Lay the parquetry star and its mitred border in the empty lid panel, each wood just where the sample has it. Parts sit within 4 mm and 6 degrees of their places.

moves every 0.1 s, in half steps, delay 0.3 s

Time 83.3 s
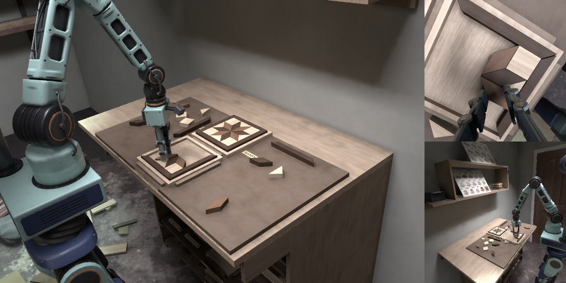C530 R445665531500600500486500401030e408520506

R500500500
hold
hold
hold
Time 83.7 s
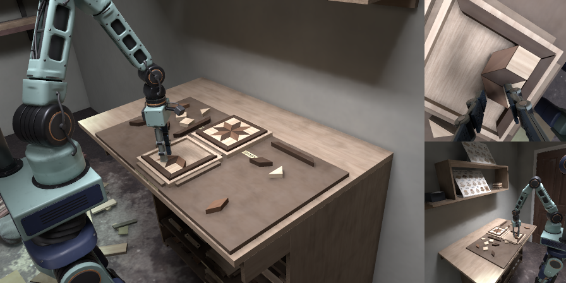C530 R445665531500600500486500401036e408520506

R500494500
R499486503
R497482520
R492482543500500500518
R488488576
R485494600
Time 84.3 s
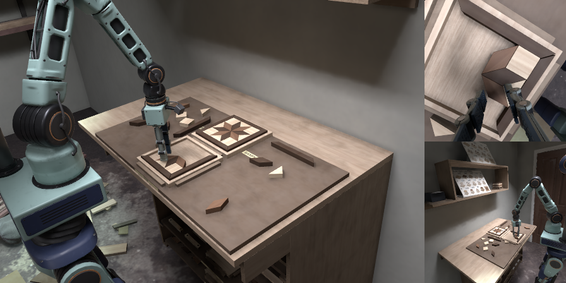C530 R445664531500600500486500401036e407519506

R483498613
R481500616
R481500616
R481500614502498499500
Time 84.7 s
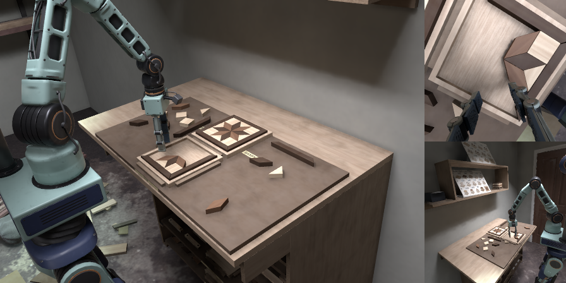C530 R443661546500600499486499401054e404521511

R481502614
R481502616
R482500615
R482500615
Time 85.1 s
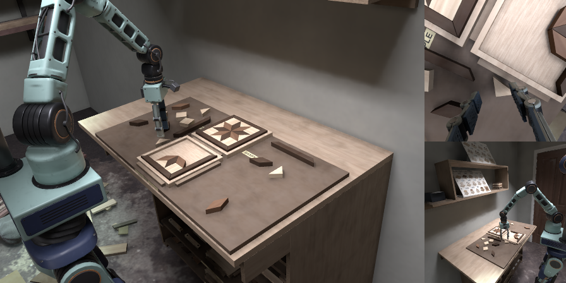C530 R439661571500600499486499401054e400530523

R481504614
R481506614
R483508608
R483510597
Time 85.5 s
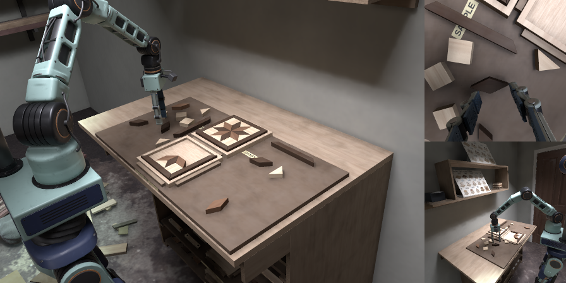C530 R435661594500600499486499401054e398542535

R489508566
R495506535
R501500513
R501500506502498499500
